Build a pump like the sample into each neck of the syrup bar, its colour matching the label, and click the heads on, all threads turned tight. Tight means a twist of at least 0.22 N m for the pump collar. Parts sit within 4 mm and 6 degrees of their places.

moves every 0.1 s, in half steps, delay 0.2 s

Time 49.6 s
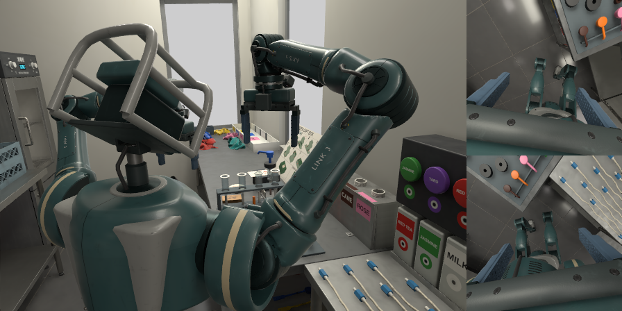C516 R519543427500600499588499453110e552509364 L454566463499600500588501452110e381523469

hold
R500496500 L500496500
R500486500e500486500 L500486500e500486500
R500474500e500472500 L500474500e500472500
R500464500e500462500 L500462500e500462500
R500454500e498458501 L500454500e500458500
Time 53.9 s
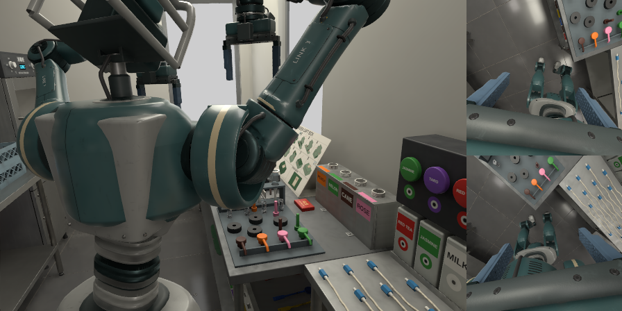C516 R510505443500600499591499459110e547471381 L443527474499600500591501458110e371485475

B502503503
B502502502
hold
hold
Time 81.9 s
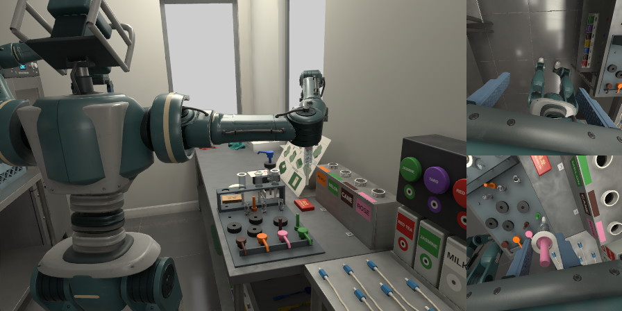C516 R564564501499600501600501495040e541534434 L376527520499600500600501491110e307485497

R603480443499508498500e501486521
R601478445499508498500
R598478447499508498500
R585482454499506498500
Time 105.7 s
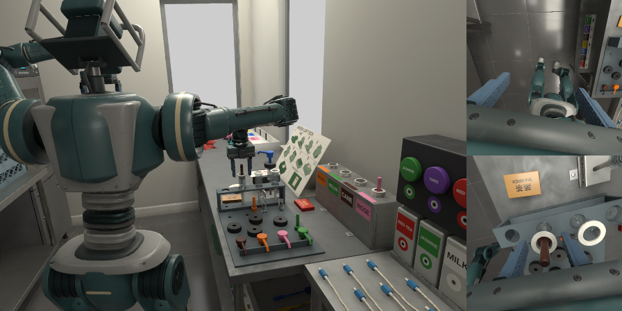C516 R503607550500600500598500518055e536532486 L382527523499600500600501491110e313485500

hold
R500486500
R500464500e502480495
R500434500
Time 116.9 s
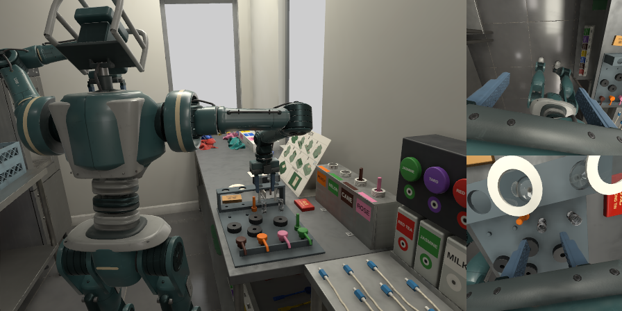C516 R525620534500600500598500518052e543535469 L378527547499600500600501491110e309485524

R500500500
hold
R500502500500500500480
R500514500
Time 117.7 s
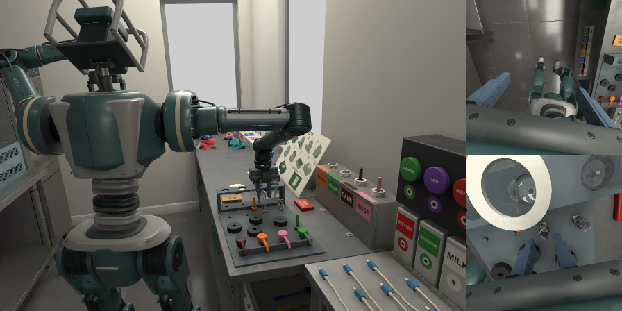C516 R524627535500600500598500517032e543536472 L378527547499600500600501491110e309485524

R500526500
R500514500
hold
hold
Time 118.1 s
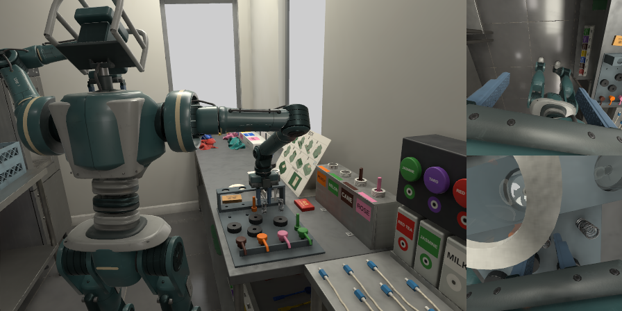C516 R524634535500600500598500518032e543537475 L378527547499600500600501491110e309485524

R500500500500500500486
hold
hold
hold
R500496500
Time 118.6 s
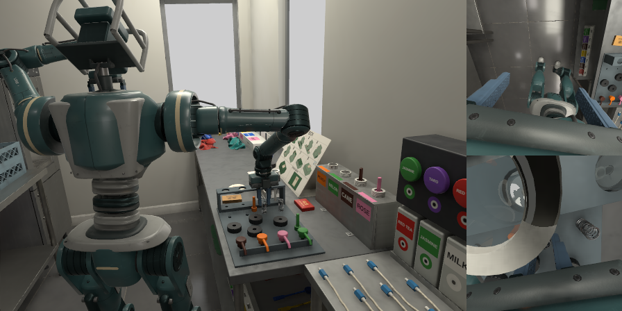C516 R524634535500600500598500518021e543537475 L378527547499600500600501491110e309485524

R500480500
R499458503
R498430507500504500500
R497410514500508500500
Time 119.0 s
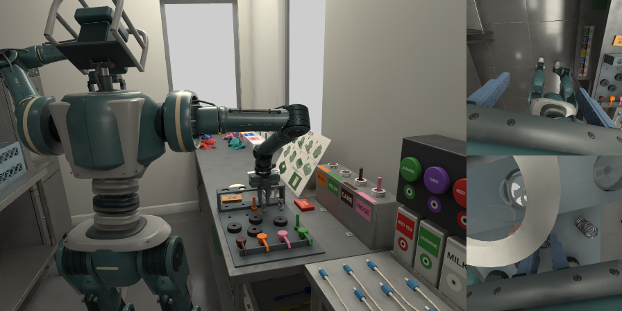C516 R524632535500600500598500518019e543537474 L378527547499600500600501491110e309485524

R497400520500512500500
R496396523500512500500
R496398523500512500500
R495406521498512501500
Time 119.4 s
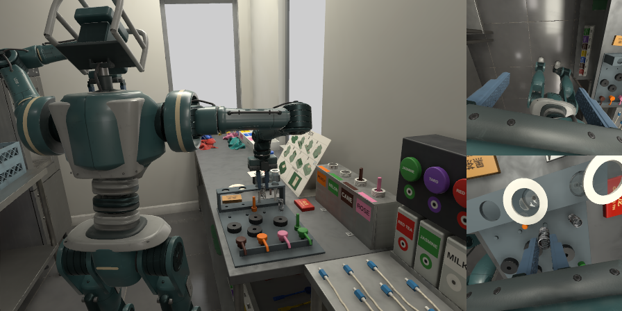C516 R524613538500600500599500512019e543535469 L378527547499600500600501491110e309485524

R496430518498510501500
R496454518500508500500
R494478530500516500500
R493494543500524500500
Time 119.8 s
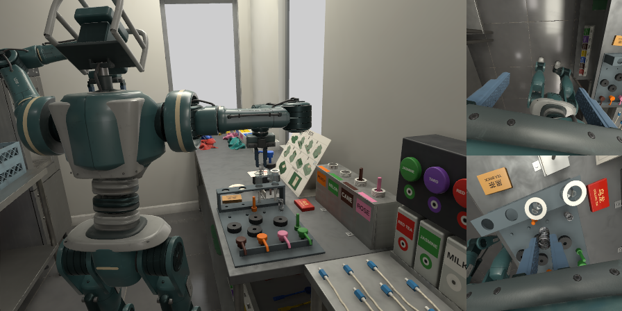C516 R523594542500600500600500504019e543533471 L378527547499600500600501491110e309485524

R491502546500524500500e497490548 Le500500500
R494502541500520500500
R496500525500514500500
hold
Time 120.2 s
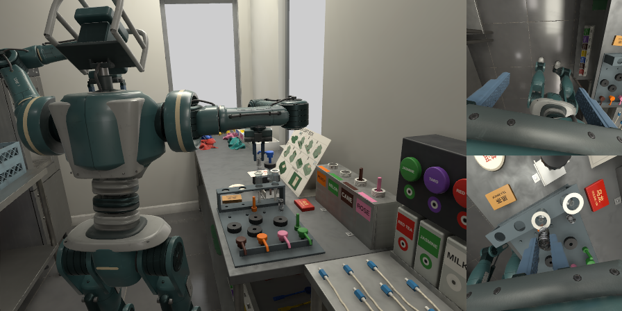C516 R521591550500600500599500489019e543532479 L378527547499600500600501491110e309485524

R500500500502500499500
hold
hold
R502516499
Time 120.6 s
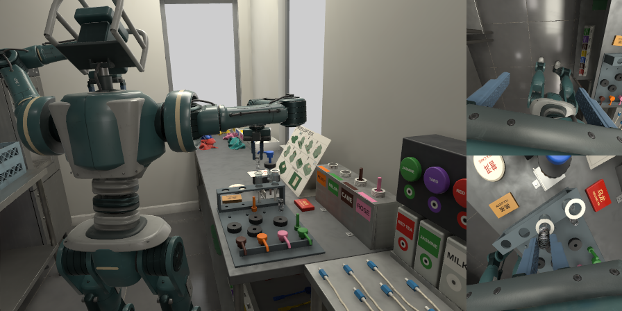C516 R521591554500600500598500483019e543532482 L378527547499600500600501491110e309485524

R504530500
R503542501
R500548500
R499548498
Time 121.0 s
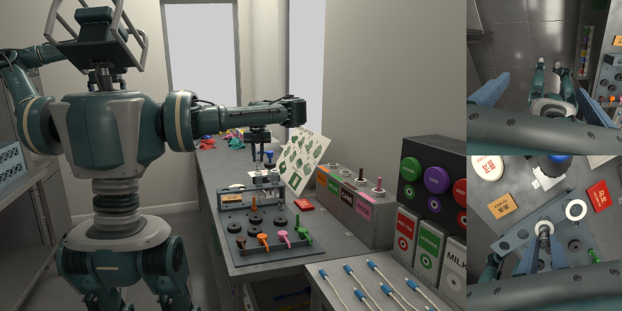C516 R521594554500600500599500483019e543532482 L378527547499600500600501491110e309485524

R500540500
R500522500
R500506500
hold
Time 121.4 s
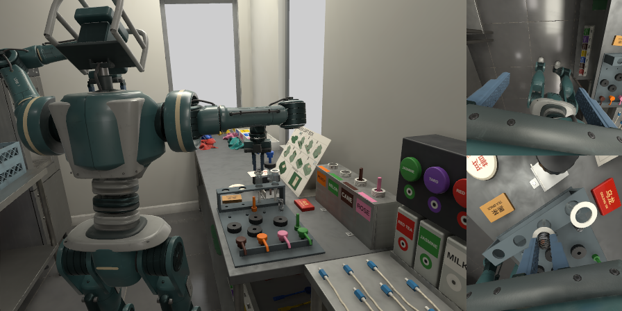C516 R521604554500600500599500483019e542534483 L378527547499600500600501491110e309485524

hold
R500500500500500500509
hold
hold
hold
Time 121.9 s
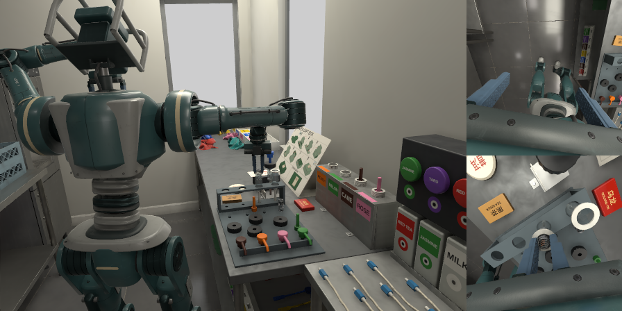C516 R521605554500600500599500483024e542534483 L378527547499600500600501491110e309485524

R501494497
R502482495
R510476481
R521482460
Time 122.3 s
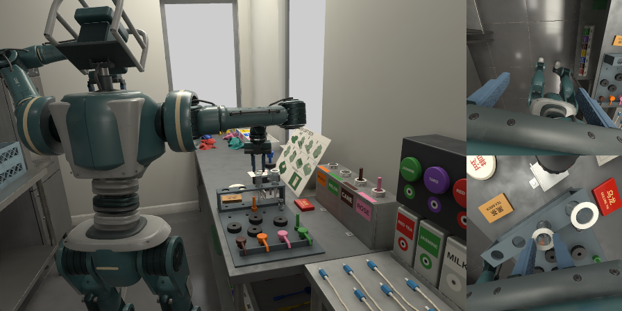C516 R522604553500600500599500483028e542534483 L378527547499600500600501491110e309485524

R533494439
R541508421
R548522410
R550530405
